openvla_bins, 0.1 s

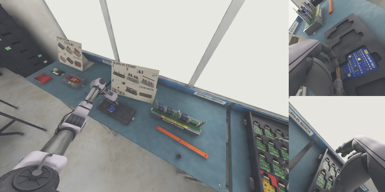R 610 253 428, 34 44 83, 41 -86 29, 96, tips 15 -12 123, 26 105 124, 5 106 125, -16 106 122, -40 102 103. L -265 70 857, 2 61 80, -95 -24 20, 14, tips 15 -25 108, 23 -65 109, 5 -43 71, -11 -40 63, -27 -37 57. Base. Camera 744, 0 -60 -80

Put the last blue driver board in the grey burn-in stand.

128 128 128 128 128 128 255 128 128 128 128 128 128 128 128 128 128 128 128 128 128 128 128 127 126 128 128 128 0 128 128 128 128 129 128 128 128 128 128 128 128 128 128 127 128 128 128
